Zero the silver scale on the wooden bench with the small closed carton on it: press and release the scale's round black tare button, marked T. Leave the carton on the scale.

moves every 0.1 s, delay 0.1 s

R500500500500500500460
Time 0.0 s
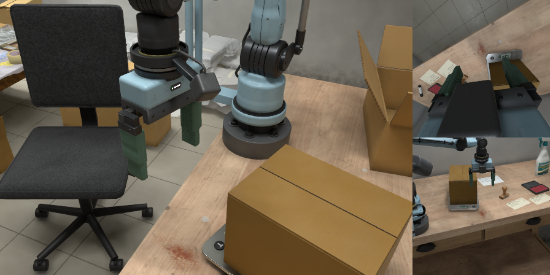C535 R488587355500600496565503576094

R501502500499498500460
R502505499497495501460
R503508498495491502500
R504511497494488502500
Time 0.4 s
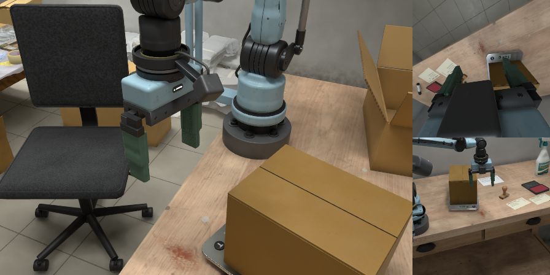C535 R488588355500600494561505579094

R505513497492486502460
R506515497491484503460
R507516497491483503460
R507516497491483503460
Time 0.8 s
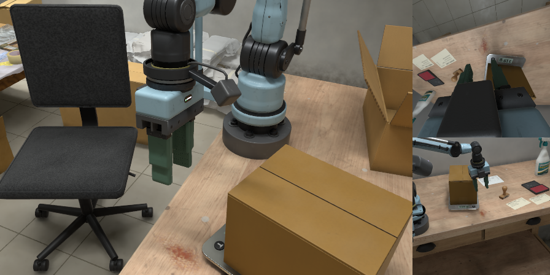C535 R490594354498598483544516588037

R507516497491483503470
R507516497491484503500
R508516497491483503500
R508517497491483503500
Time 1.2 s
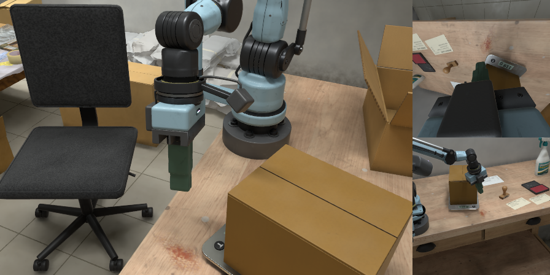C535 R493600353500595470522529593000

R509517497491483503500
R509518497491483502500
R509518498491483502500
R509519498491484503500
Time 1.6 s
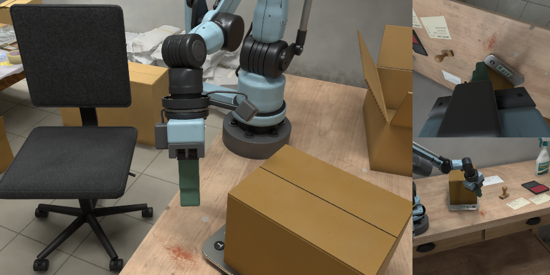C535 R497607351505591459498541591000

R510520497491483503500
R511521496492483503500
R511521497492484503500
R510520498493487502500
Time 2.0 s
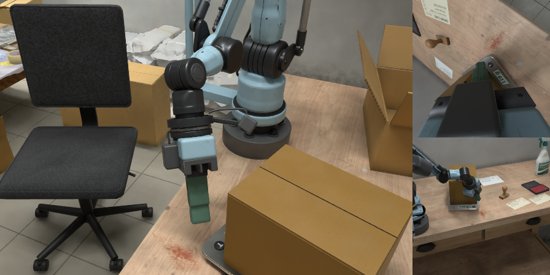C535 R501616350511586450476551582000

R508517498495490501500
R506515498497493501500
R504510499498496501500
hold
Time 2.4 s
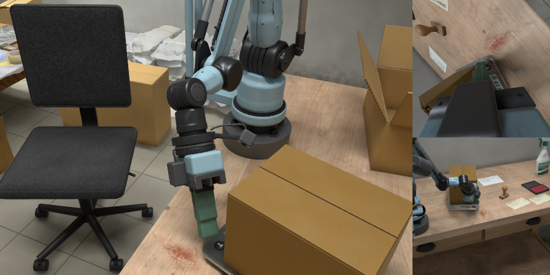C535 R504622349516583446464556575000

R501501500
hold
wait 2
R501502499
R502504498
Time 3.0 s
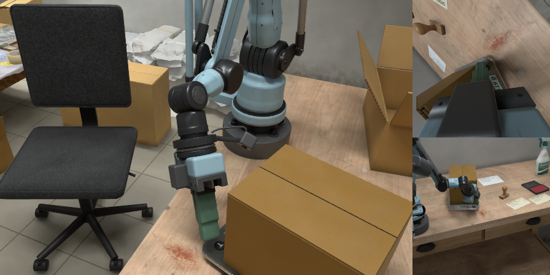C535 R504623349516582446464556574000

R503505498
R502505498
R502505498
R502505498
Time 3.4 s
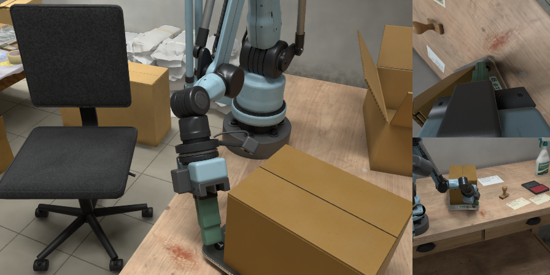C535 R505625348516582446464556574000

R501505499
R500505499
R500505500
R501505500
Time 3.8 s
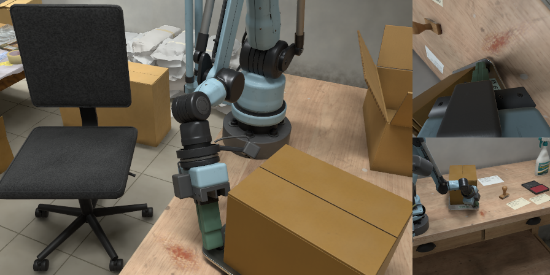C535 R506627348516582446464556574000

R500504500
R500504500
R500505500
R500500500
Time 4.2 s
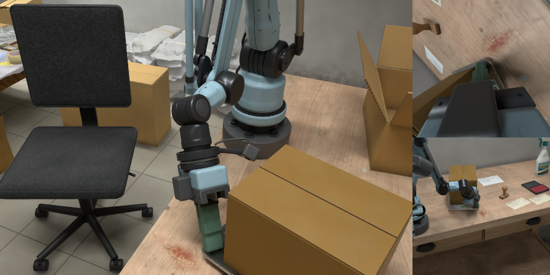C535 R506628348517582445464557574000

hold
hold
hold
hold
hold
